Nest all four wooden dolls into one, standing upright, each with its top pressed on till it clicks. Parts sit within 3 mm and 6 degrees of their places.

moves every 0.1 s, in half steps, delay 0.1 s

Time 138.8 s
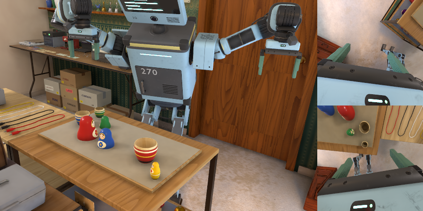C520 R417562557499600500404499527110e376527620 L613563511500600500404500527110e626523586

hold
B502502495
B506506482
B511512466
B517517451
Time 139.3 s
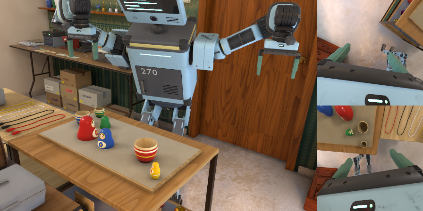C520 R414562559499600500405499532110e376527624 L607563503500600499405500532110e624523577

B521521440
B523522434
B523522433
B522521438
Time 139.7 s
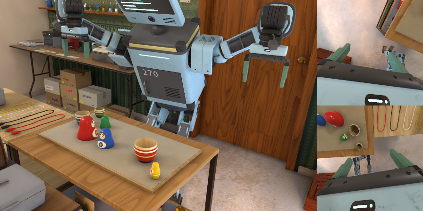C520 R403562566499600500413499550110e379527637 L582564474500600500413500549110e613523544

B518518448
B513513462
B507507478
hold
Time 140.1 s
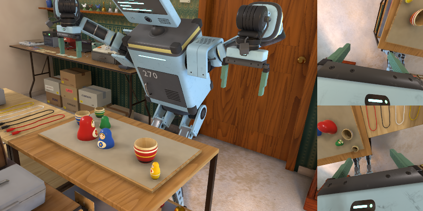C520 R397562571499600501420499560110e381527645 L563564459500600500420500560110e602523524

hold
hold
hold
hold
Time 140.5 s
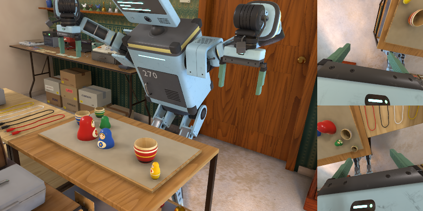C520 R397562572499600500420499560110e381527645 L563563460500600500420500559110e602523525

hold
hold
R484500506
R464500510
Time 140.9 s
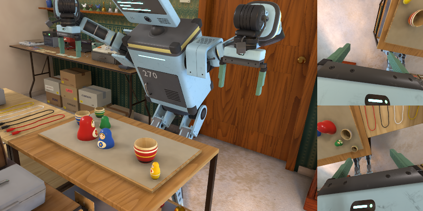C520 R396562572499600501420499560110e381527646 L563563459500600500420500559110e602523524

R451500513
R448500515
R453500513
R464502510
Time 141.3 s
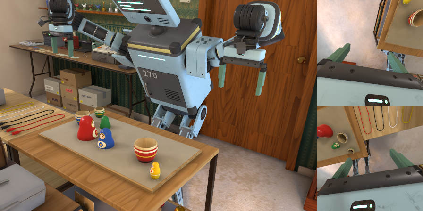C520 R385562575499600501420499560110e379530649 L563563459500600500420500559110e602523524

R480500507
hold
hold
hold
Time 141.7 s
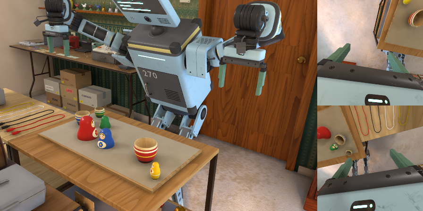C520 R383562576499600501420499560110e379530650 L563563459500600500420500559110e602523524

hold
L502500499
L507500499500498500500
L514502498498494501500
L523502496498492504500
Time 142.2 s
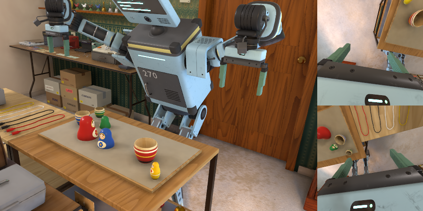C520 R383562576499600501420499560110e379530650 L565564459500600499418500558110e603524525

R500500500 L530504496498490504500
L537506495498488504500
L542506494498486504500
L547510494498484504500e524516513
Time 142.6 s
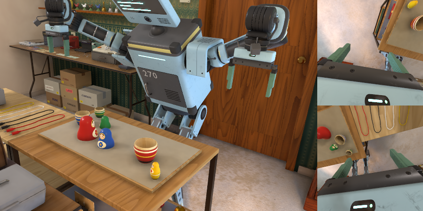C520 R383562576499600501420499560110e379530650 L572565458496600498414498550110e608528526

L550516494500482506500
L552520493501480507500
L552526493499480508500
L550532494499480508500
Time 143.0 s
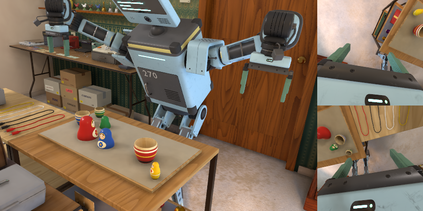C520 R382562576499600501420499560110e379530650 L584569457491600496408493537110e614534529

L547540494502480509500
L542544494504480507500e520546502
L535550492505480509500e516546500
L526554491505482509500e514552501
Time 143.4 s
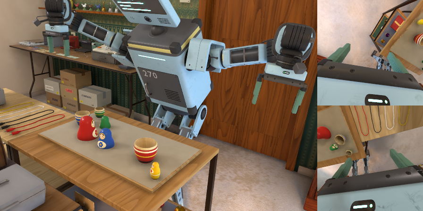C520 R383562576499600501420499560110e379530650 L593579455485599497404486523110e619545529

L515558490505484509500e509558495
L503558487505484509500e501560486
L490560485506486508500e495562481
L479558481506490508500
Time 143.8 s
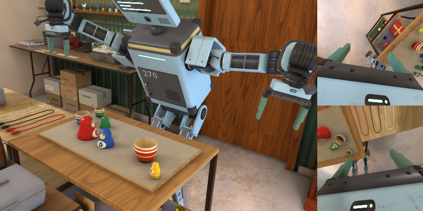C520 R383562576499600501420499560110e379530650 L594591453478598499403478511110e619558527

L466554479505492506500
L455550478507492505500e474546469
L445540475e466538466
L434530472504498502500e458534465
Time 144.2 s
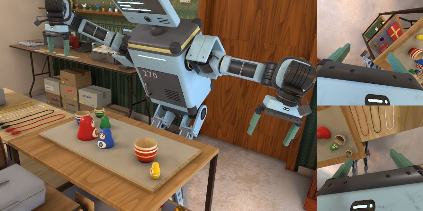C520 R383562576499600501420499560110e379530650 L585602448474597502403474505110e614568520

L426524471e452526462
L423512471499500498500e450518459
L419502472497502497500e447512461
R500500500 L413496474497506497500e441504461
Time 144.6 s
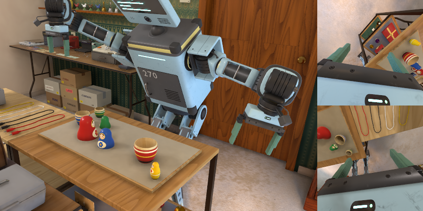C520 R383562576499600501420499560110e379530650 L568605442475597503403475505110e602573511

L394498479499516498500e429500455
L379504487502526499500e419496456
L376506492502532496500e413494461
L382500497499532493500e413490468
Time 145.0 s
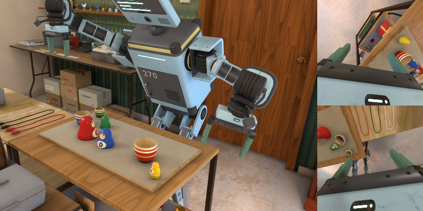C520 R383562576499600501420499560110e379531650 L543605438478597507405477522110e585572502

L391494500496530493500e418484474
L399486504495526491500e422478479
L410480505495524491500e426476484
L419478506494522490500e433470488
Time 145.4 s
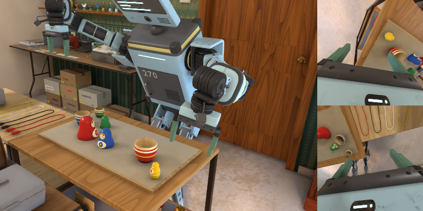C520 R383562576499600501420499560110e379530650 L521603439487599508410484541110e568568498

L429476505492520491500e441468492
L437474506492518491500e445472497
L447476505492516491500e453474500
L457478505494512492500
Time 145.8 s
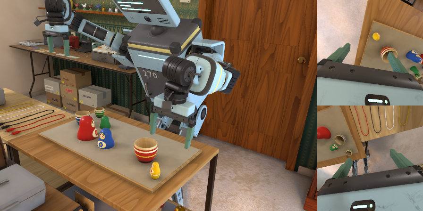C520 R383562576499600501420499560110e379530650 L507597440495600504416494554110e556561497

L465480506494510492500
L474484503495508494500
L481488503496506495500
L488492502
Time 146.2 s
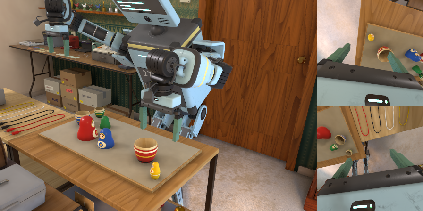C520 R383562576499600501420499560110e379530650 L501594441500600500420500559110e550558497

hold
hold
hold
hold
L500518500500500500477
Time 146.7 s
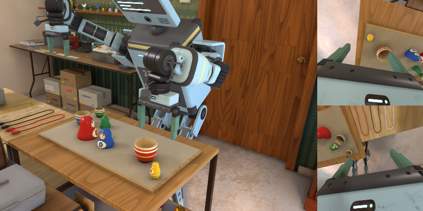C520 R383562576499600501420499560110e379530650 L500593441500600500420500560110e549558497

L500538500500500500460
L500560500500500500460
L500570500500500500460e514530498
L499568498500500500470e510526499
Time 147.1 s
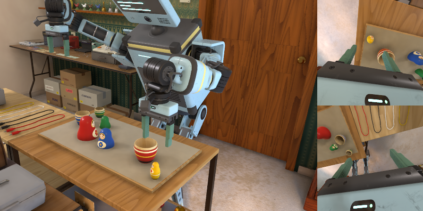C520 R383562576499600501420499560110e379530650 L500605441500600500420500560062e551564497

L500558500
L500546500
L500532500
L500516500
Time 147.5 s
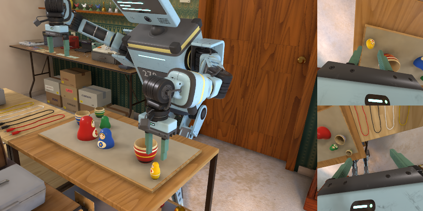C520 R383562576499600501420499560110e379530650 L500615441500600500420500560046e552568497

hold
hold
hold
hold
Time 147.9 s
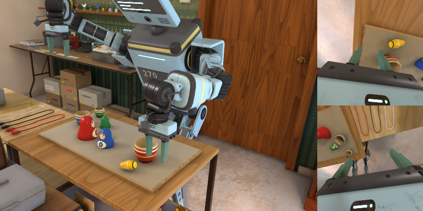C520 R383562576499600501420499560110e379530650 L500616441500600500420500560046e553569497

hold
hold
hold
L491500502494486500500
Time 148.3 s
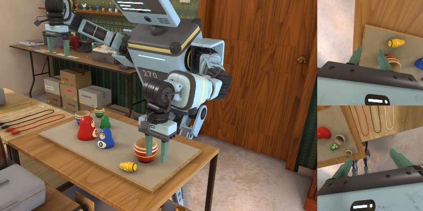C520 R383562576499600501420499560110e379530650 L500616441500600500420500560046e553569497

L485498504490472498503
L483498504489466496500
L483498504489464496500
L484498506487464497500
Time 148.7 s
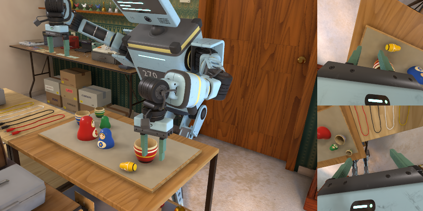C520 R383562576499600501420499560110e379530650 L497615442503600493408506539049e552569497

L485498504487464497500
L484498506490466498500
L482500507490466498500
L484500506487464497500e487494500
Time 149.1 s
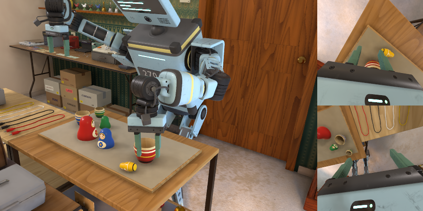C520 R383562576499600501420499560110e379530650 L493615443508599486401510513049e550570497

L484498506487464497503
L485496504489466496500
L485500504489466496500
L484500506489464496500
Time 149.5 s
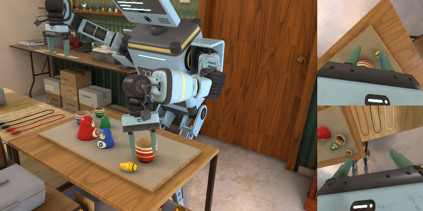C520 R383562576499600501420499560110e379530650 L490614444515597480402512485052e546569497

L485500507489464496500
L485500507487466497500
L485500507487466497503
L485502507489466496500
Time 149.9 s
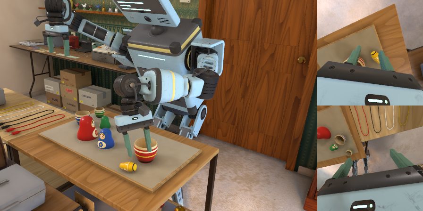C520 R383562576499600501420499560110e379530650 L487614446523594476410512459054e540569498

L485502507489464496500
L485502507487464497500
L485502507487466497500
L485504507489466496500
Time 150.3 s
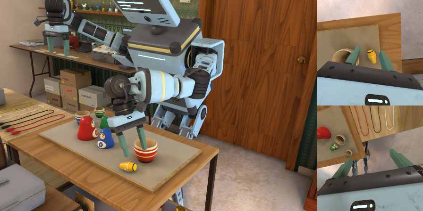C520 R383562576499600501420499560110e379530650 L483615447532592475424509436055e532570500

L485504507489466496500
L485506507489466496500
L486508509489464496500
L488510507487464497500
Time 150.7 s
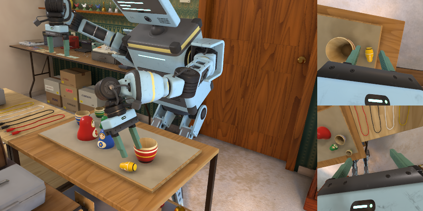C520 R383562576499600501420499560110e379530650 L480616449541588478444505417055e522570504

L491514505489468499500
L494520502493478498500
L498522501496488498500
L498514501
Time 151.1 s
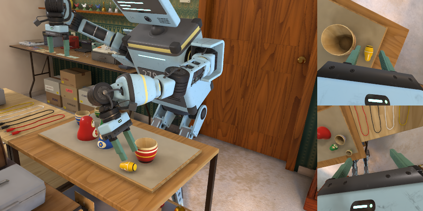C520 R382562576499600501420499560110e379530650 L479620450546587480460500409055e515572508

L500504500
hold
hold
L497516500
L497532500500498500500
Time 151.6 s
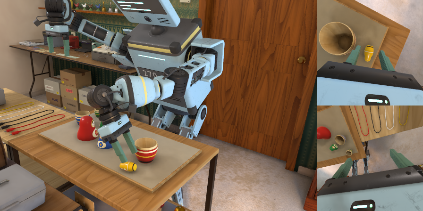C520 R383562576499600501420499560110e379530650 L479621450546587480460500409055e515572508

L498538501
L500536500
L500530500
L500522500
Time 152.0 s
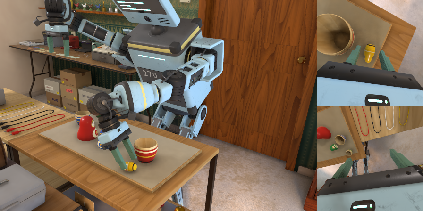C520 R383562576499600501420499560110e379530650 L479629450546587480461500408055e513576510

L500512500
hold
hold
L499500498500500500464
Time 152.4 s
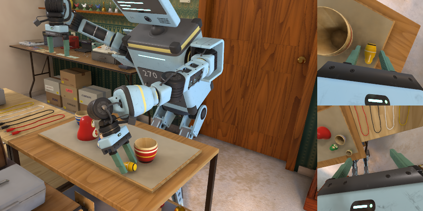C520 R383562576499600501420499560110e379530650 L479631450546587480460500408055e513577510

hold
L500498500
hold
hold
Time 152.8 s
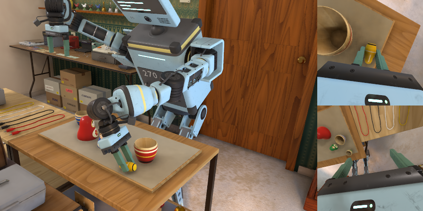C520 R382562576499600501420499560110e379530650 L479631450546587480460500408030e512577510

hold
L498498501501500502500
L497480503506500510500e526484484
L495456504511502522500
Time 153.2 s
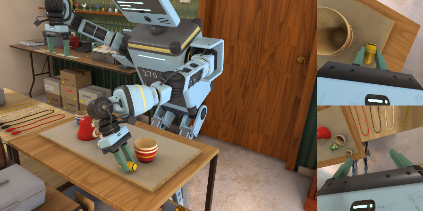C520 R382562576499600501420499560110e379530650 L478629450543588482460500408030e514575509

L495440509516502528500
L493434516517502530500
L491434526517502533500
L491436533517504533500
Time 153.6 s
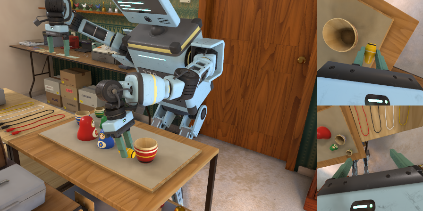C520 R383562576499600501420499560110e379530650 L476616454522597492458502409030e527571502

L491442542519504531500
L488448552520502533500e557492484
L489458561520502533500e565494484
L490468569519504531500e562510490
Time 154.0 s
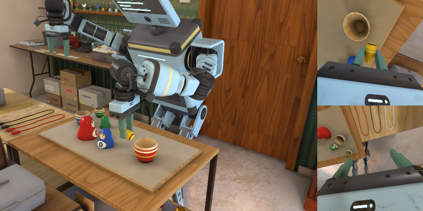C520 R382562576499600501420499560110e379531650 L474604464497600505456503410030e540570498

L488480573519504531500e556528495
L485490575520502533500e554538499
L486500577520502533500e557542502
L486504577520504533500
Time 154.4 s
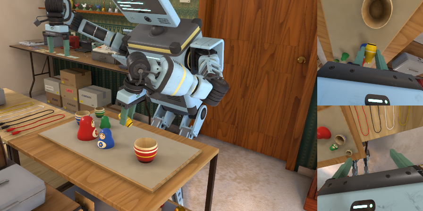C520 R383562576499600501420499560110e379530650 L471601480474595518453504412030e553577498

L488510576520504533500
L488514576519504531500
L489518574519502531500e547560518
L488520573518502534500
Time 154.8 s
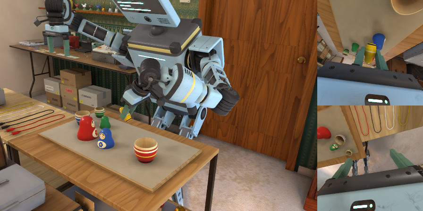C520 R383562576499600501420499560110e379531650 L469604496453583531450503414030e563588500

L490522571518504534500
L490524569518504534500
L488526567520504533500
L490528566519504531500
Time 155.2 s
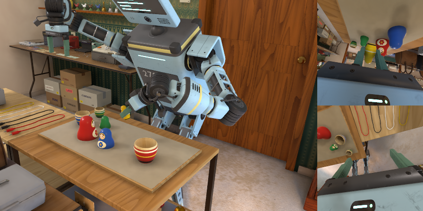C520 R383562576499600501420499560110e379531650 L466609512435563542447502415030e573600506

L492530565519502531500
L493532563519502531500
L494536558513502525500
L493540550509502516500
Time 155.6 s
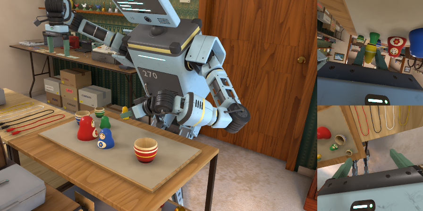C520 R383562576499600501420499560110e379531650 L465616525424542550445500416030e579611515

L496540535505502509500
L499536517
L500522503
L500508500
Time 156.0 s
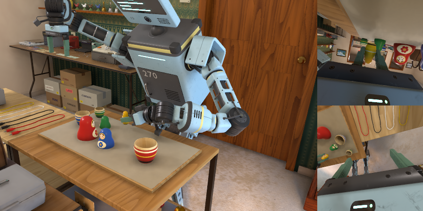C520 R383562576499600501420499560110e379531650 L464623530423538551445500417030e581616519

hold
hold
L500512500500500503500
L502524499502500506500
L502526499
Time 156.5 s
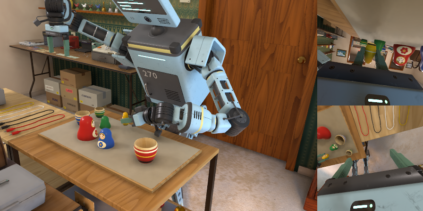C520 R383562576499600501420499560110e379531650 L464625530423537551445499417030e581617521

L500520500
L500514500
L500508500501500502526
hold
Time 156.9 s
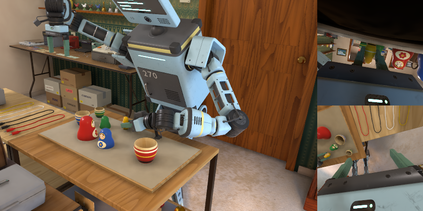C520 R383562576499600501420499560110e379531650 L464628530422535552445500417031e581619522

hold
hold
L502498499497500497500
L509494495488506492500
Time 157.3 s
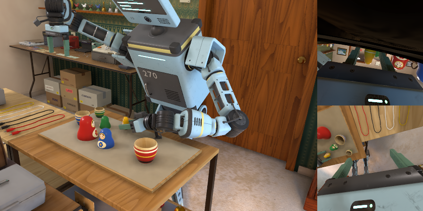C520 R383562576499600501420499560110e379531650 L464629530422535552445500417056e581619522

L518490490478514487500
L524486488475518482500
L524486488473518481500
L522486489473516481500
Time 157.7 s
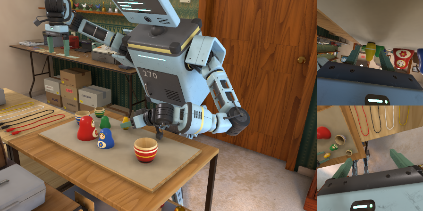C520 R383562576499600501420499560110e379531650 L468626528432551552436493423056e580611515

L519486492473516481500
L509482495473516481500
L498478501473516481500
L494478505473518481500
